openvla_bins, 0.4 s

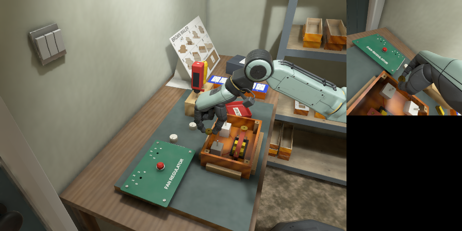R 119 45 792, 6 80 59, -95 -13 28, 8, tips 20 37 148, 21 74 150, 9 54 76, -14 52 68. Base. Camera 649, -6 -80 -60

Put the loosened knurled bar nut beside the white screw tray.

85 142 171 129 142 140 0 128 128 128 128 128 128 128 128 128 128 128 128 128 128 128
